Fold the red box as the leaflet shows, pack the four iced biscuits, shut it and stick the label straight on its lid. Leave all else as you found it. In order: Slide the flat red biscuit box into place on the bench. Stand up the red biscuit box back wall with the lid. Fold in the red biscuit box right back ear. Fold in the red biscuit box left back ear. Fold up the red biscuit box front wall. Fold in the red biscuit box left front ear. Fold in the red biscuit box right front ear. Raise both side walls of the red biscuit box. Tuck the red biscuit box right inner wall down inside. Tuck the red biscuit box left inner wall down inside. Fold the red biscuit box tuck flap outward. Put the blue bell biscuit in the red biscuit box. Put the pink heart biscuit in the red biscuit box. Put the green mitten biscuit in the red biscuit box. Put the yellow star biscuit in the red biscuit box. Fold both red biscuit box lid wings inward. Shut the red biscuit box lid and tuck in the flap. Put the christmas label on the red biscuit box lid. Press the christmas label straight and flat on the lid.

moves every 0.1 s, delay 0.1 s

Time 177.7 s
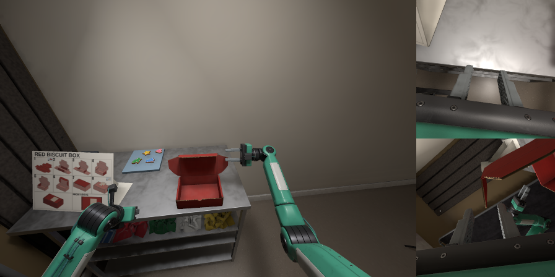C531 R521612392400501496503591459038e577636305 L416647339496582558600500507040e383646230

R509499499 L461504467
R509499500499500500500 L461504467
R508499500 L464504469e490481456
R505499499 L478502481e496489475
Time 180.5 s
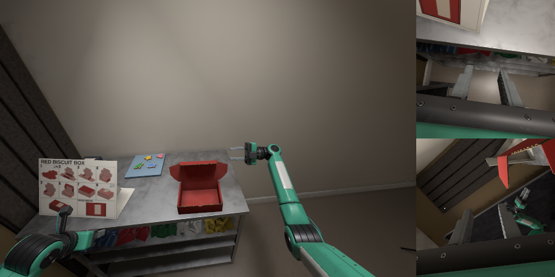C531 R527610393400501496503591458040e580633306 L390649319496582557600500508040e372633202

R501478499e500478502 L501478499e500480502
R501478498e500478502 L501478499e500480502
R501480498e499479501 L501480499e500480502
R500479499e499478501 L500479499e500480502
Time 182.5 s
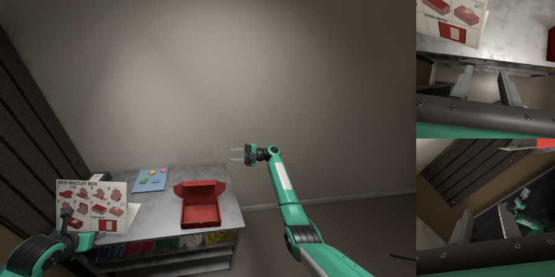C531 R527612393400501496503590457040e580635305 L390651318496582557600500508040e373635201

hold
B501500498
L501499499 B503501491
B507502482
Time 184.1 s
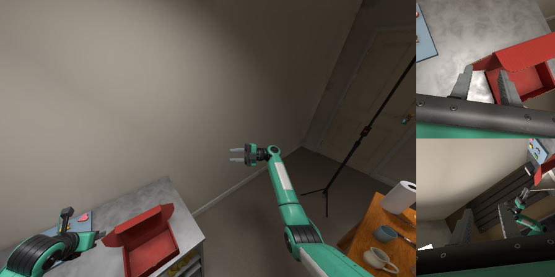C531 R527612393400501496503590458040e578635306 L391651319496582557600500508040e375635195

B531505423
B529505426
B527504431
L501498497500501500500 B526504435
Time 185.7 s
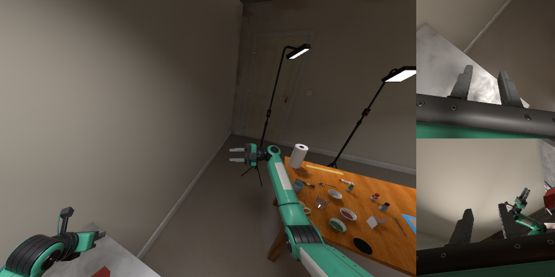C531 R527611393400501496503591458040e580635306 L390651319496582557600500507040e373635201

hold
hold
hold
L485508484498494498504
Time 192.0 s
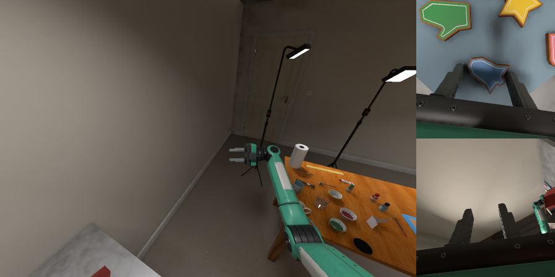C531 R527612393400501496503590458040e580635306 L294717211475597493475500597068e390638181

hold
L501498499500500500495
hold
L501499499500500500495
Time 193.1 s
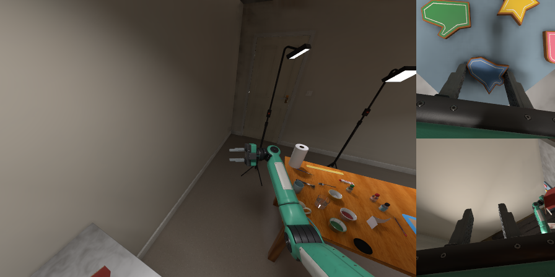C531 R527612393400501496503590457040e581635306 L296713212475597494477500597060e391638180

L541475500504514499500
L548477498504515499500
L550480496504514499500
L551484495503513499500
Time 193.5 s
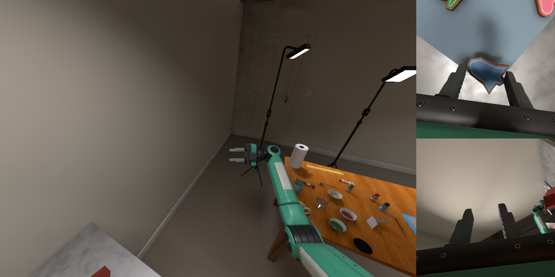C531 R527612393400501496503591458040e580635306 L313703212475597504496495600060e404635167

L552486494502512499500
L552488494501511499500
L553489496501510499500
L553490499501510500500
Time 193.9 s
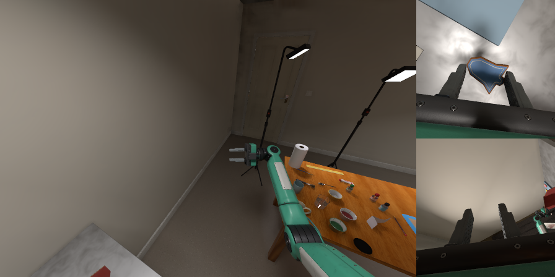C531 R527612393400501496503590458040e580635306 L335697210477597510513492599060e421629154

L553492502501509500500e545493491
L552494506500508500500e548501501
L551495511500508500500e544500502
L549497517500507500500
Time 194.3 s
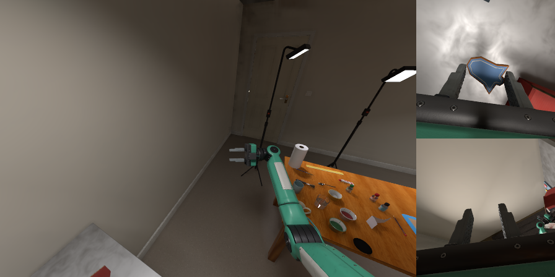C531 R527612393400501496503590458040e580635306 L358693212478597514526492596060e441626150

L547499522499507500500
L544500527499506500500
L540501531499505501500
L537502536499505501500e513509512
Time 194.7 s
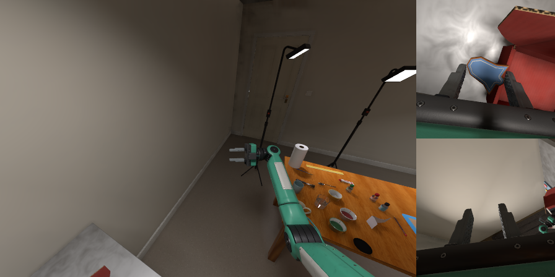C531 R527612393400501496503590458040e580635306 L378693223479597515536494593060e455626152

L534503539499505500500
L528504541499504500500
L524504543499503501500e500523524
L522505546499503501500e493524525
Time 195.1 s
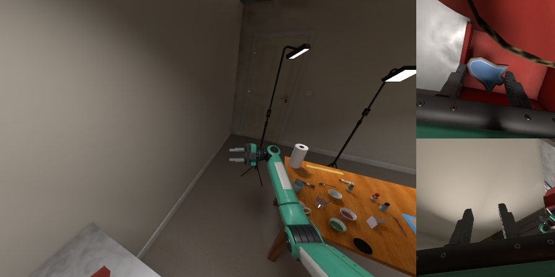C531 R527612393400501496503590458040e580635306 L392694241478597514542496591060e461632160

L521506546499503500500e482523522
L518509544499503500500e482523525
L513515539499502501500e490523530
L502525527
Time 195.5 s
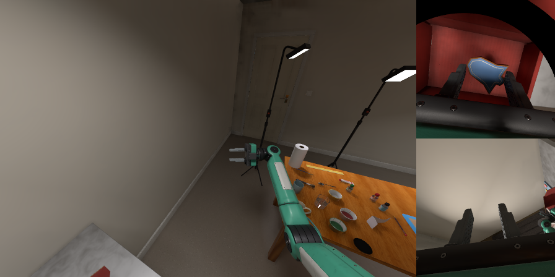C531 R527612393400501496503590457040e580635306 L400698261478597513546499589060e456642170

L493534515500501500500
L488536508
L488533504
L493525502
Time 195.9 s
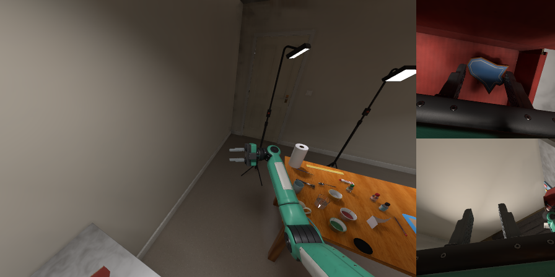C531 R527612393400501496503590457040e580635306 L397712268477597512547499588060e452648178

L498517500500500500515
L500508499500500500510
hold
hold
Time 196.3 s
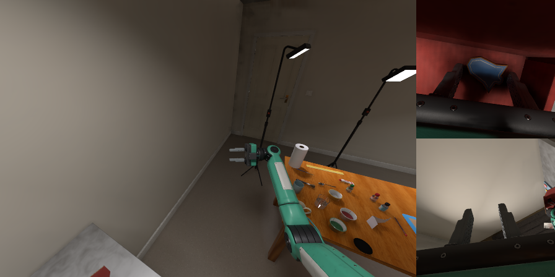C531 R527612393400501496503590457040e580635306 L397719269478597512547499588070e451650180

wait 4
L499500499
hold
L499500499
hold
hold
L507478495
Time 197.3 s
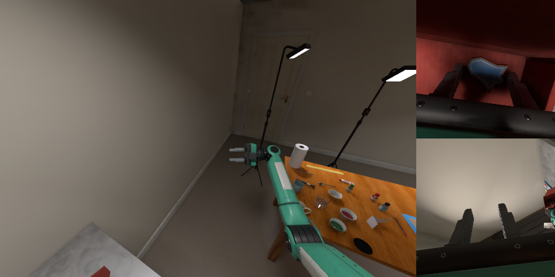C531 R527612393400501496503590458040e580635306 L396719268478597512547499588070e451650180

L514457491
L515451486500500499500
L512455480500500498505
L503469467500501495500e498480470
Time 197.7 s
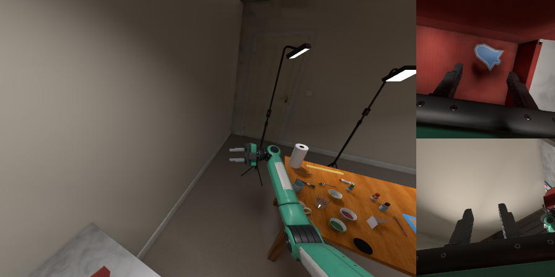C531 R527612393400501496503590458040e580635306 L401702264478597513547499588070e455646175

L493483455501502492500
L485491449501502491500
L482493449500501492500
L480494451500501493500
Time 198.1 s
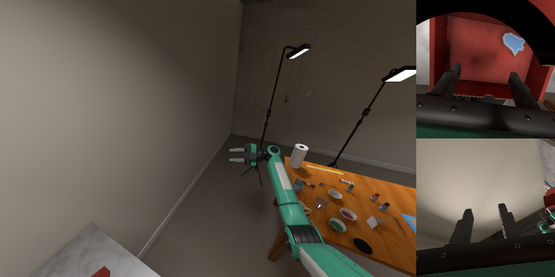C531 R527612393400501496503590458040e580635306 L398694245489598514548493587075e452635160

L477495453501501494500
L471495455500500496504e492478480
L466496458500499497503e505496497
L462498463500499498500e507510509
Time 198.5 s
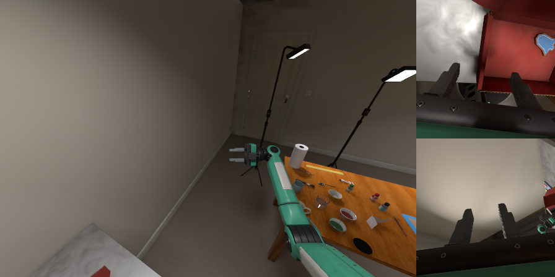C531 R527612393400501496503590458040e580635306 L389692228497599515548489587079e447623148

L459499468500499499500e492508506
L454501475499498500500e474503500
L450503480499498501503e465503500
L447504486499498502500
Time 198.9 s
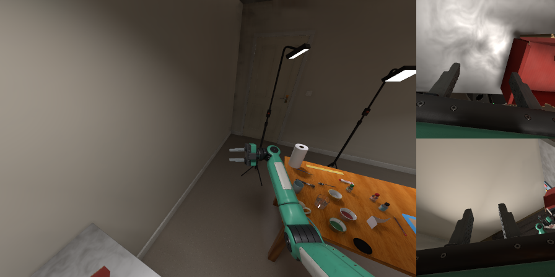C531 R527612393400501496503590457040e579635306 L368692213498599514546488588079e443625149

L447505492499498502500
L447505498499497503500
L447506503500497504503
L449507507500498504500
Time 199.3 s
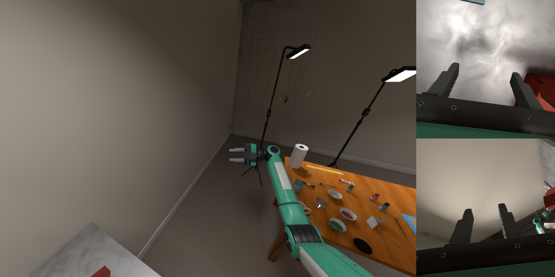C531 R527612393400501496503590458040e580635306 L344695210495599514543490590084e426628152

L449507510499498504500
L449507512499497504500
L449508514499497504503
L449508516499497505500
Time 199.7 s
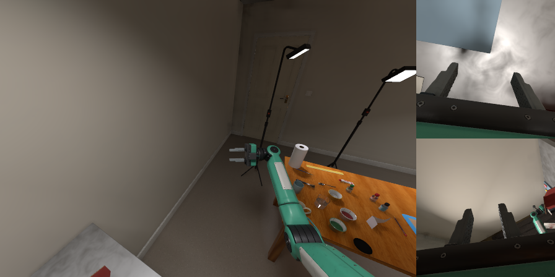C531 R527612393400501496503590458040e580635306 L321699215490599513540493591087e408631160

L451508518499498505500
L453508521500498504500
L453508522499498504503
L453509522499498505500
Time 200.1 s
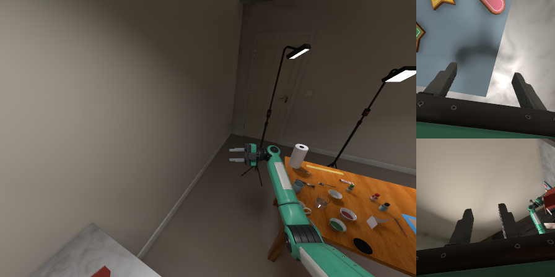C531 R527612393400501496503590458040e580635306 L299703224484598512538495593090e391633173

L454509522499498505500
L454508522499497504500
L457507521500497504500
L474504512500499503500
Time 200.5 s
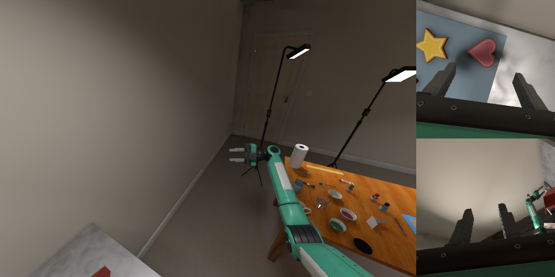C531 R527612393400501496503590458040e580635306 L278708233478597510534498594090e375632191

L493501503499500502505
L502499499
hold
L502499499500500500497
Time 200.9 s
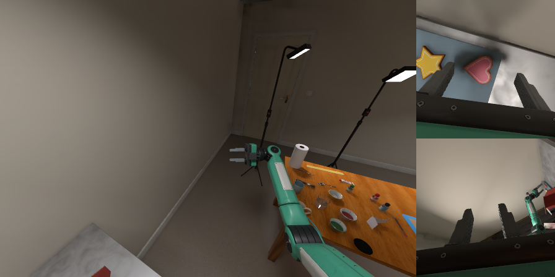C531 R527612393400501496503590458040e581635306 L274708235476597509534500594095e371631197

hold
hold
hold
hold
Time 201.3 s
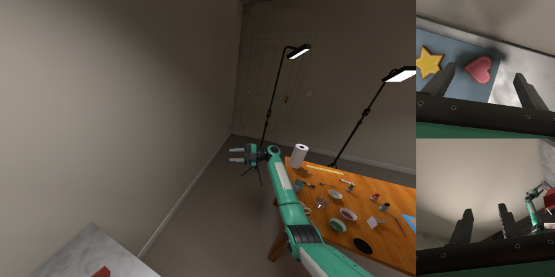C531 R527612393400501496503590457040e581635306 L274709235476597509534500594092e371631197

hold
hold
L502498499
hold
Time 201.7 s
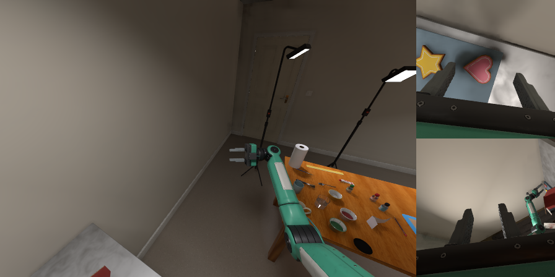C531 R527612393400501496503590458040e580635306 L274709236476597509534500594092e370631198

hold
hold
L501506493501500500495
L501513488
L501514490500500500495
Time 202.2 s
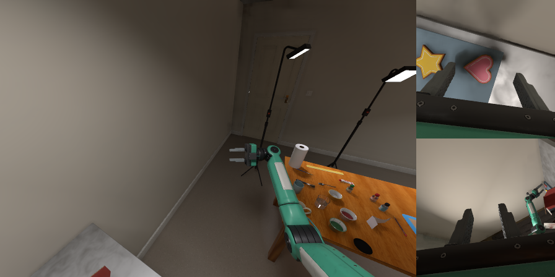C531 R527612393400501496503590458040e580635306 L274710234476597509534499594087e371631197

L500510496
L501507499500500501495
L501506500
L502504499500500500495
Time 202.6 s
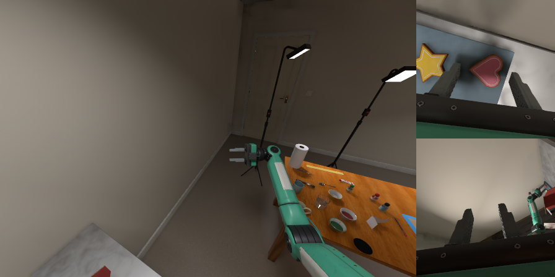C531 R527612393400501496503590457040e581635306 L274715232476597509534499594077e371632199

hold
hold
L501498499500500500495
hold
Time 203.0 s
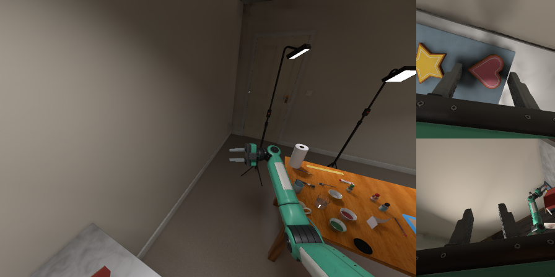C531 R527612393400501496503590458040e581635306 L274717232476597509534499594072e371632200

L501499499500500500495
L501499499
L501498500500500500495
hold
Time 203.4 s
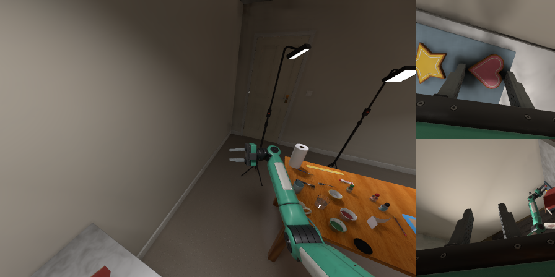C531 R527612393400501496503590457040e581635306 L274717232476597509534499594062e371632200

L501499499500500500495
hold
L501499499500500500495
hold
hold
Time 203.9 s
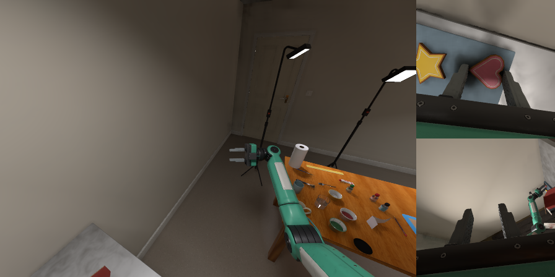C531 R527612393400501496503590458040e580635306 L274716232476597509534499594054e370632200

hold
L506490498
L514481496501500500500
L530481493503500500500
L545484489505500499500
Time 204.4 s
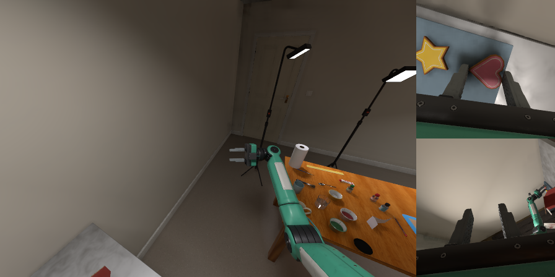C531 R527612393400501496503590457040e581635305 L279712231476597510534499594054e374632195

L552485487505500499500
L552485487505500499500
L552487487505500498500
L551487486504500498500
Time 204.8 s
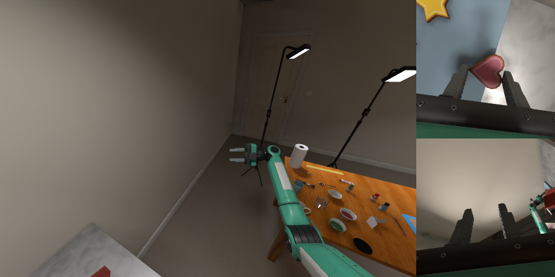C531 R527612393400501496503590458040e580635306 L300705226477596516533492594054e391636177

L551487485504500499500
L551488484504500499500
L551488483504500498500
L551488484504500498500
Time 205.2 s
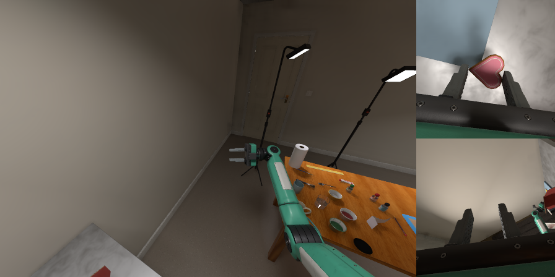C531 R527612393400501496503590458040e580635306 L322699220478595521533487594054e411636164

L551489485503501499500e549493482
L551490487503502499500
L552491490
L553492494501502500500
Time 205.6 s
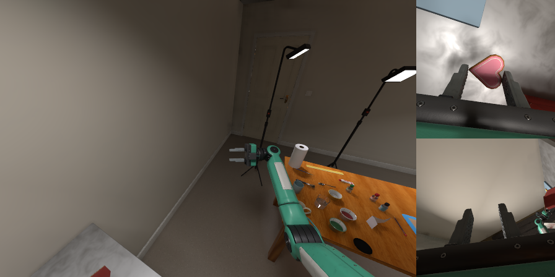C531 R527612393400501496503590458040e580635306 L344694214480595526534482592054e432632156

L553494500500502500500
L552497507499503500500
L550499516497503501500
L547501523497503501500
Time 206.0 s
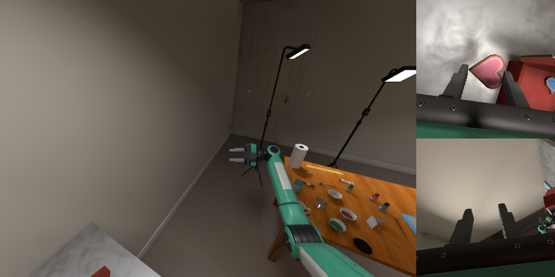C531 R527612393400501496503590458040e580635306 L367692216480595525537484591054e453627153

L544502528497503501500e521498505
L541503531496503501500e506495497
L539504534496503501500e499499499
L536505536497503501500e497506505
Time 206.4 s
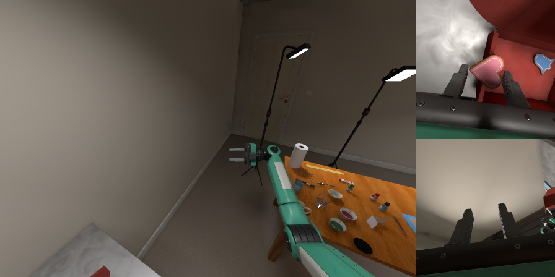C531 R527612393400501496503590457040e579635306 L386693229479596520541490590054e463626154

L535505538497502501500e493511509
L534505539496502500500e488516512
L532507538496503501500e490520517
L529512534497502501500e490520518
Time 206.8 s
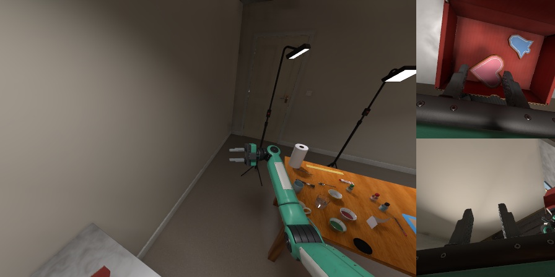C531 R527612393400501496503590458040e580635306 L400695244478596516544496590054e461630158

L520524523498501500500e486516513
L509535511499501500500e489511510
L503540503
L500537499
